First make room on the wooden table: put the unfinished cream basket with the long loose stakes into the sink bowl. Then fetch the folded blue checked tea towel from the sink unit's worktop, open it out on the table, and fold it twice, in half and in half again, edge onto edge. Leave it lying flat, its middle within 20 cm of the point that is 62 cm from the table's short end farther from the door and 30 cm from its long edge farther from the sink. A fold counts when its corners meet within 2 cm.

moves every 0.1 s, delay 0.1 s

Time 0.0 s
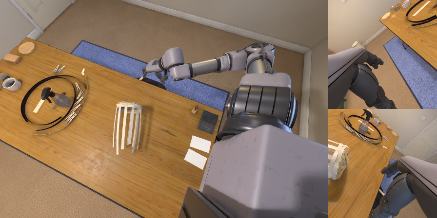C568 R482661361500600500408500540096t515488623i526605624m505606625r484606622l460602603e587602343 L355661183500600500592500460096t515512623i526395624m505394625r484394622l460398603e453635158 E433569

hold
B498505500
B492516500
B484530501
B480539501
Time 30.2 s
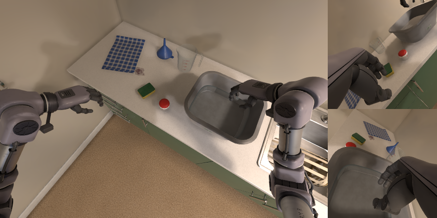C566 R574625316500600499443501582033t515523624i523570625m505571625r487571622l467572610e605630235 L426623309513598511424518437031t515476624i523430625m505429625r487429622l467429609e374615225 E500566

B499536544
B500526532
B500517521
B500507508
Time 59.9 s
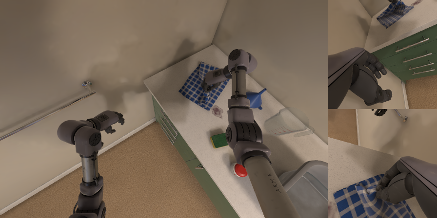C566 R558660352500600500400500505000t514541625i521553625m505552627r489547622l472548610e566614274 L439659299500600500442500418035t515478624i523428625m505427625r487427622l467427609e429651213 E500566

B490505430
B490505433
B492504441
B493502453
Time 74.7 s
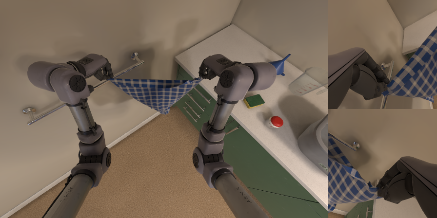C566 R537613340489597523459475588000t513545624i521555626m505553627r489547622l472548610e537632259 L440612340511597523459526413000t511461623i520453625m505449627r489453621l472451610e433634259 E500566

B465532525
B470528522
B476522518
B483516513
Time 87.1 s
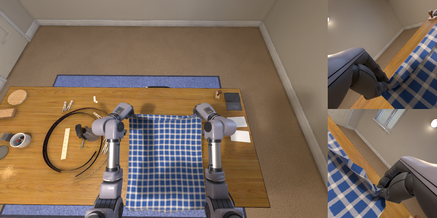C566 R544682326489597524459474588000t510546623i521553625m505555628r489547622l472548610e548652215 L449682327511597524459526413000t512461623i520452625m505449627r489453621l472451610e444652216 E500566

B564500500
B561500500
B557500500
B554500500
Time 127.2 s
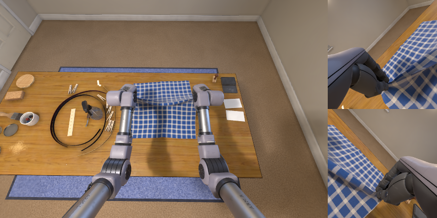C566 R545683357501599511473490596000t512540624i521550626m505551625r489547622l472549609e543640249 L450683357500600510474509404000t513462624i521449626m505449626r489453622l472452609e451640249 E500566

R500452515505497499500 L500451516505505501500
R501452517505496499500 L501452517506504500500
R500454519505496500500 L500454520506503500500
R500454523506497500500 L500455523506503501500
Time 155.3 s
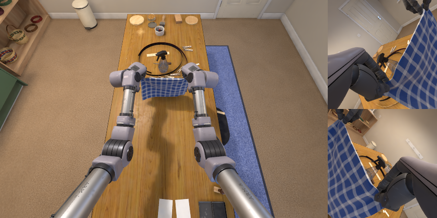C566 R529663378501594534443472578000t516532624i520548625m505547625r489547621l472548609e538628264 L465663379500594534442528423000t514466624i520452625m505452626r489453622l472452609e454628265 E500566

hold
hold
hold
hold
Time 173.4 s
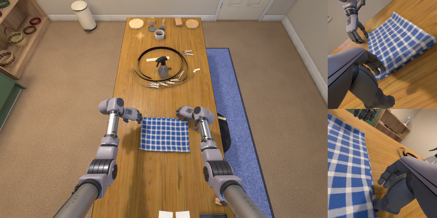C566 R528721335487599509420485557032t515523624i523570625m505571625r487571622l467571609e548642247 L446709323493600500400493497059t515491624i524416626m505416625r486415621l464415610e438641249 E500566

R500492501t500495500i500503500m500502500r500502500l499503500 L500494486t500498500i500501500m500502500r500502500l500501500
R501490500500502500500t500497500 L502493476500498499500t500494500i500504500m500505500r500505500l501504500
R503489498499506499500t500499500i500502500 L503492470500495499500t500491500i499508500m500508500r501508500l502507500
R506494493498510498500t500501500 L506495465500491499500t500489500i499510500m500510500r501510500l502509500
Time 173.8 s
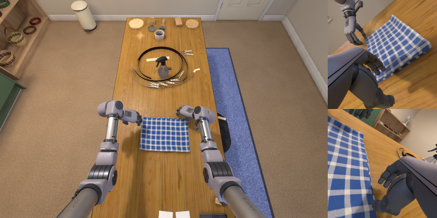C566 R528719335488599509420485558037t515520624i523572625m505572625r487572622l467572609e548643245 L446707319493600500400493496058t515490624i524417626m505417625r486417621l464416610e437645241 E500566

R508499489497514498500 L508498463500488498500t500490500i499510500m500507500r501510500l502510500
R509501487497516497500t500501500 L510500463500487497500t500497500i500505499m500505500r500505500l501503500
R509500488497517497500 L510499463500487497500t500498500i500504500m500504500r500503500l501503500
R509501487497517497500 L509500463500487497500t500499500i500503500m500501500l500502500
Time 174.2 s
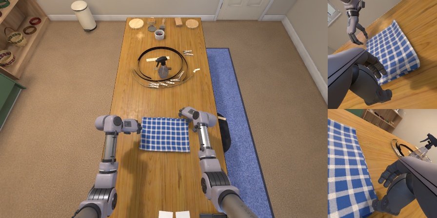C566 R532717331492599507433490573038t515520624i523573625m505572625r487573622l466574609e545647235 L450705301496600500402496479034t515478624i523429626m505428625r487429621l467428610e438651221 E500566

R509501488497516497500 L509500464501487498500t501490498i499507499m500502499
R507501490498513498500 L507500470500489498500t500498500i500500499m500501500
R506500493499509498500 L506500479500492498500i500498500
L503500491
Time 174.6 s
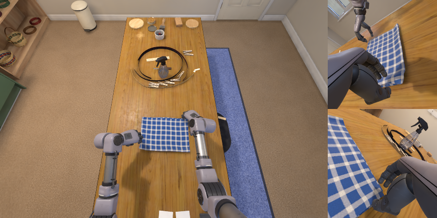C566 R536717325497600504452495587037t515520624i523573625m505572625r487573622l466574609e541649227 L454704286500600500408500461025t515472623i522434625m505431625r487430621l467429610e441652201 E500566

R500500500500501499500
L500500501500500500500t500501500
hold
L500500500
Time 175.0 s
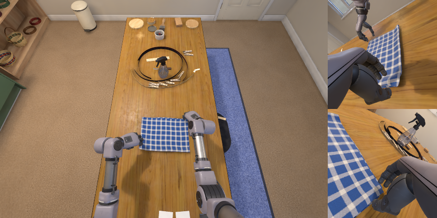C566 R536717325499600503455496589037t515520624i523573625m505572625r487573622l466574609e540649225 L455705283500600500409500458029t515475624i522431625m505431625r487430621l467429610e442652197 E500566

hold
R500501501
R499504501
R499507502
R498509504
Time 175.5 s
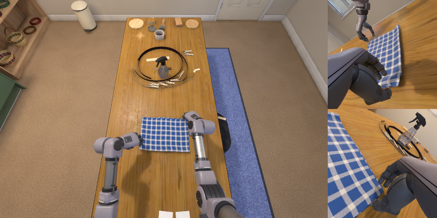C566 R536718325499600503455496589037t515520624i523573625m505572625r487573622l466574609e540649226 L455705283500600500409500458030t515476624i522431625m505431625r487430621l467429610e442652197 E500566

R499509504
R499508503
R499505502
hold
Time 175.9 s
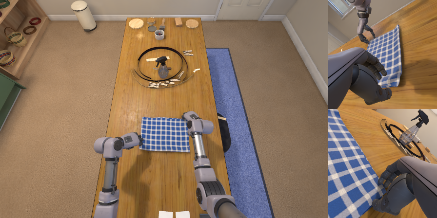C566 R535722326499600503455496589037t515520624i523573625m505572625r487573622l466574609e541649228 L455705283500600500409500458030t515476624i522431625m505431625r487430621l467429610e442652197 E500566

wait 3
Rt500501500
R500502500
Ri500501501
hold
R500501499i500502501
R500501499499500500500
hold
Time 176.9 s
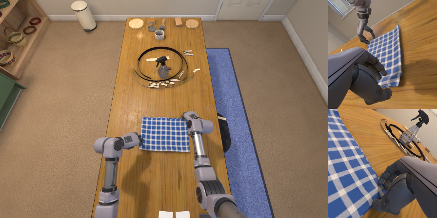C566 R535722327499600504455496589036t515521624i523572626m505572625r487573622l466574609e541648229 L455705283500600500409500458030t515476624i522431625m505431625r487430621l467429610e442652197 E500566

Ri500502500
hold
Ri500503500
R500502499501500500500
R500502499502500501500
R500502499
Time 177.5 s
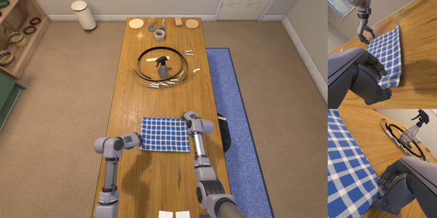C566 R535722327498600503455496589037t515521624i523573625m505572625r487573622l466574609e541648229 L455705283500600500409500458030t515476624i522431625m505431625r487430621l467429610e442652197 E500566

R500503500501500501500t500499500
Ri500501500
R500502499501500500500
hold
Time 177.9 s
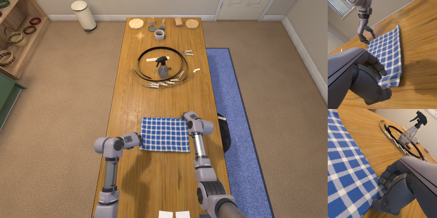C566 R535722327497600505455494589038t515520624i523574626m505573625r487573622l466574609e541649228 L455705284500600500409500458030t515476624i522431625m505431625r487430621l467429610e442652197 E500566

R500501499
Ri500500499
Ri500499500
hold
Rt500501500i500501500r500499500l500499500
Rt500506500i500498500m500499500r500496500l501496500
Rt500508499i500497500m500498500l501495500
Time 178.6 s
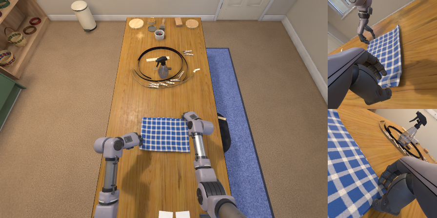C566 R535722327497600506455494589037t515521624i523574625m505573625r487572622l466573609e541649228 L455705283500600500409500458030t515476624i522431625m505431625r487430621l467429610e442652197 E500566

R500502500499500500500r500497500
Ri500497500m500498500r500497500l501497500
R500502500t500501500r500497500l501497500
Rt500499500
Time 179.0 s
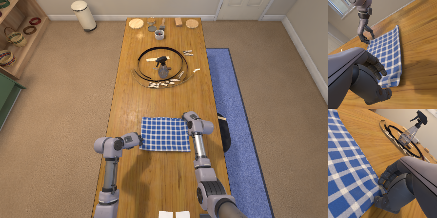C566 R535722327497600505455494589029t515528623i523571625m505571625r487568622l467569609e541649228 L455705284500600500409500458030t515476624i522431625m505431625r487430621l467429610e442652197 E500566

R500503499499500499500m500499500r500498500
Rt500499501i500499500
Rt500499501
Rl500499500
Rm500499500r500499500
Rl500499500
hold
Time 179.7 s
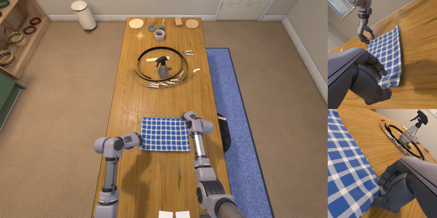C566 R535722327498600505455495589028t515527624i523571625m505569625r488564622l468565609e541649229 L455705284500600500409500458030t515476624i522431625m505431625r487430621l467429610e442652197 E500566

Rt500498500m500501500r500503500l499502500
Rt500500501l499503500
R500502499t500498500i500497500m500500501r500504500l499504500
Rm500499500
Rt500497500i500497500m500499500
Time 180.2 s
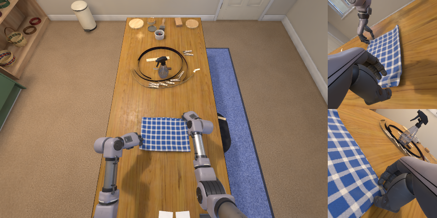C566 R535722327498600504455495589028t515527624i523570626m505569625r487567622l467568609e541649229 L455705284500600500409500458030t515476624i522431625m505431625r487430621l467429610e442652197 E500566

Ri500497500
R501503498
hold
R500500499500500500500
R500501499t500499501
R501502498i500498499
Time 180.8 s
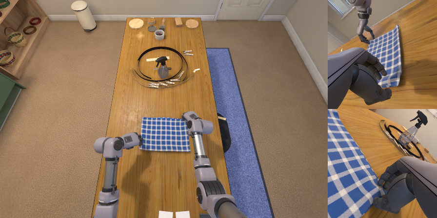C566 R535722327498600505455495589029t515525624i522568626m505568625r487569622l467570609e541649228 L455705283500600500409500458030t515476624i522431625m505431625r487430621l467429610e442652197 E500566

R501500498
R501497498t499500500
R503490498
R507483497500499500500t500500499i500501500
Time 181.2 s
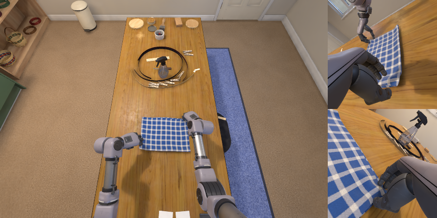C566 R536721326498600505455495589028t515525625i522566625m505568625r487569622l467570609e541649228 L455705283500600500409500458030t515476624i522431625m505431625r487430621l467429610e442652197 E500566

R514481491500498500500i500502500
R519481486500497500500
R519484484500497500500
R515488487500497500500
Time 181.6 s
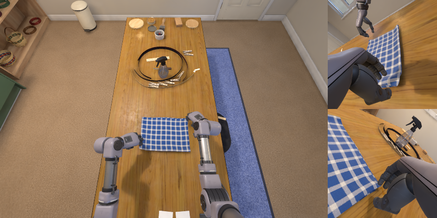C566 R542713322498600505452495588028t515525624i522568625m505568625r487569622l467570609e544650222 L455705283500600500409500458030t515476624i522431625m505431625r487430621l467429610e442652197 E500566

R509493493
R504497498
hold
hold
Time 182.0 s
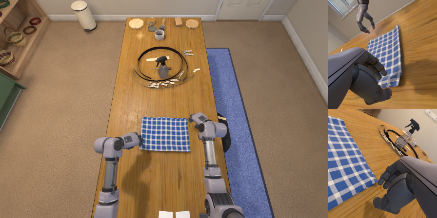C566 R545710319498600505450495587029t515525624i522568625m505568625r487569622l467570609e548651218 L455705283500600500409500458030t515476624i522431625m505431625r487430621l467429610e442652197 E500566

L499507500
L499514500
L498521499
L498525498
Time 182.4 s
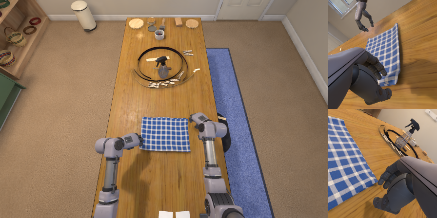C566 R545710319498600505450495587029t515525624i522568625m505568625r487569622l467570609e548651218 L454709284501600500409501458030t515476624i522431625m505431625r487430621l467429610e442652197 E500566

L498525497
L499522496
L500517497
L501512497
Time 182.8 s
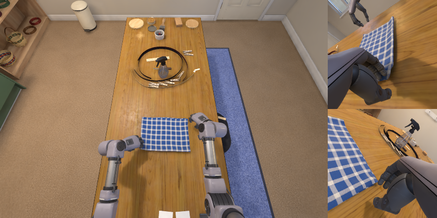C566 R545710319498600505450495587029t515525624i522568625m505568625r487569622l467570609e548651218 L454719282500600500409500458030t515476624i522431625m505431625r487430621l467429610e440652198 E500566

L500505499
L500498500
L499488500
R499500501 L498479501t500502500i500498500m500498500r500498500l500498500
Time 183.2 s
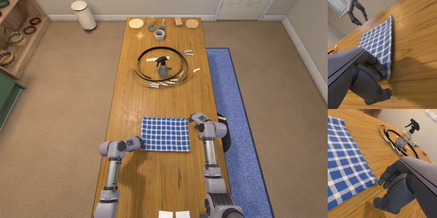C566 R545710319498600505450495587029t515525624i522568625m505568625r487569622l467570609e548651218 L454721282500600500409500458030t515476624i522431625m505431625r487430621l467429610e441652198 E500566

R497501505500497501500 L499477509500501499500t500506500i501494500m500494500r500495500l499495500
R493501511501494501500 L500479520501504497500t500509500i501491500m500491500r499492500l498492500
R488502519502490501500 L504486535501506495500t500510500i501490500m500490500r499490500l498491500
R482503524502487503500 L505493545502508494500t500510500i501491500m500490500r499490500l498493500
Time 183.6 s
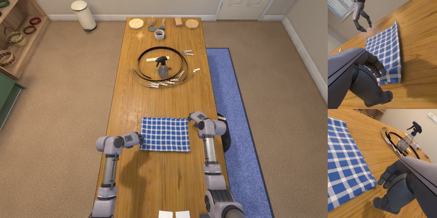C566 R544711321497600505447494584029t515525624i522568625m505568625r487569622l467570609e548651221 L454712286502600501408503461041t515481624i523425625m505425625r487425621l466424610e439652201 E500566

R481502528502485503500 L506496551502509493500m500494500l499494500
R481502528503485503500 L507497550502509493500
R480503527503485503500 L507497550502509493500
R482504526503486502500 L506497550502508494500
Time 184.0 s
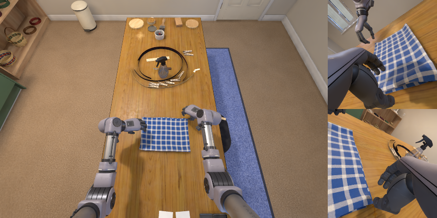C566 R534712334491599508428488569029t515525624i522568625m505568625r487569622l467570609e548647237 L457709309514599502404514475059t515491624i524416625m505416625r486415621l464415610e436650224 E500566

R486506521502490502500 L506503543502506495500
R491509513501493502500 L506511533502504497500
R497509504 L504514520
R500507501 L503513512
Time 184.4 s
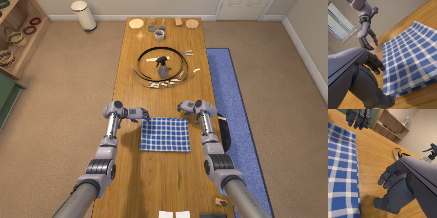C566 R529715342487599509420485558029t515525624i522568625m505568625r487569622l467570609e549639253 L460711326520598503404521483059t515491624i524416625m505416625r486415621l464415610e436641249 E500566

R500505499 L501508504500500500500
hold
hold
hold
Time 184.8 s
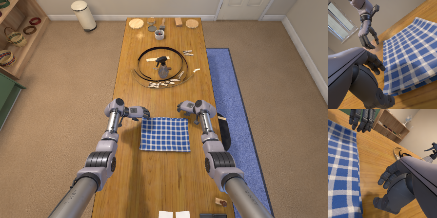C566 R529717342487599509420484557029t515525624i522568625m505568625r487569622l467570609e549637255 L461714329521598504404521484059t515491624i524416625m505416625r486415621l464415610e437637255 E500566

R500503498 L502505499
R500507496 L503511497
R500509495 L504514496
R500509495 L505513496
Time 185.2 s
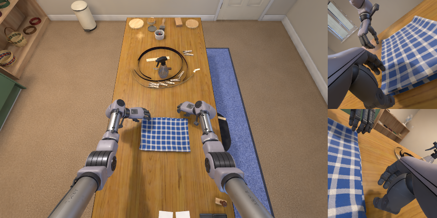C566 R529719341487599509420484557029t515525624i522568625m505568625r487569622l467570609e549637254 L461717328520598504404521484059t515491624i524416625m505416625r486415621l464415610e437637256 E500566

R501506494 L506509498
R501503493 L508505499
R500501493 L509501500
R499500494 L508500500
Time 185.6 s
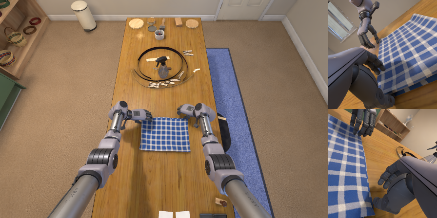C566 R529721338487599509420484557029t515525624i522568625m505568625r487569622l467570609e549639252 L464721327520598504404521484060t515491624i524416625m505416625r486415621l464415610e439635258 E500566

R500500494 L507500500
R500500496 L506500500
L504500500
R500500499
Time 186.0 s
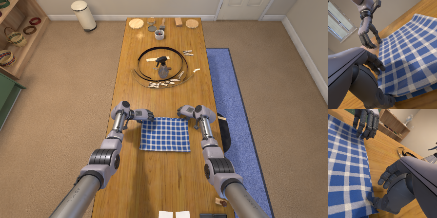C566 R529721336487599509420484557029t515525624i522568625m505568625r487569622l467570609e549641249 L467721327520598504404521484060t515491624i524416625m505416625r486415621l464415610e441636258 E500566

L500500500
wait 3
R500501500 L500501500
hold
R500501500 L500502500
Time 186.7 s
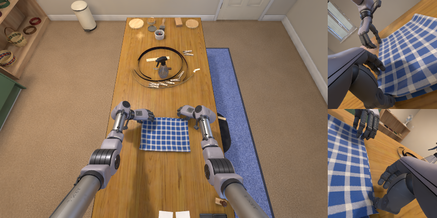C566 R529721336487599509420484557029t515525624i522568625m505568625r487569622l467570609e549641249 L467721327520598504404521484060t515491624i524416625m505416625r486415621l464415610e441635258 E500566

R500501500
R500501500t500500501 L501501499
hold
hold
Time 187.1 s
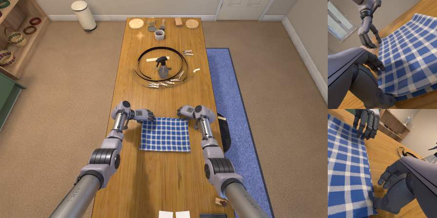C566 R529721336487599509420484557028t515525624i522568625m505568625r487569622l467570609e549641249 L467721327520598504403520484060t515491624i524416625m505416625r486415621l464415610e441635258 E500566

Lt500499500
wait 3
R501501498
R502501497 Lt500498501
R503501497
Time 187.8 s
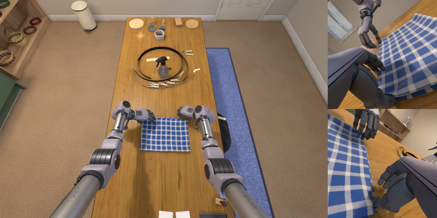C566 R529721336487599509420484557027t515526625i522568625m505568625r487569622l467570609e549641249 L467721327520598504403520484060t515491624i524416625m505416625r486415621l464415610e441636258 E500566

R503501497t500499500
R503502497
R503501497t500498500
R503501497t500497500
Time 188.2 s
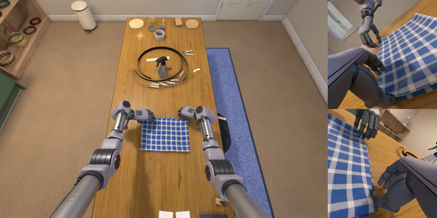C566 R530721335487599509420484557026t515528624i522568625m505568625r487569622l467570609e550642248 L467721327520598504403520484059t515491625i524416625m505416625r486415621l464415610e441636258 E500566

Rt500496500 Lt499499499
hold
hold
Rt499496501 Lt500499500
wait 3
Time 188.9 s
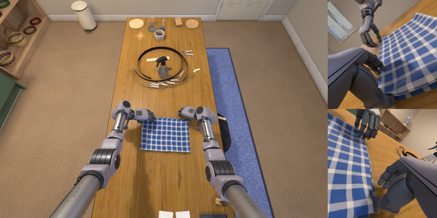C566 R531721334487599509420484557028t515526624i522568625m505568625r487569622l467570609e550642247 L468721327520598504403520484059t515491624i524416625m505416625r486415621l464415610e441635258 E500566

hold
L501501499
Rt499496501
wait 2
R501501499
R502501499 Lt501499500
R504501498t500496500
R504501498
R504501498 L501502499t501499501
R504501499
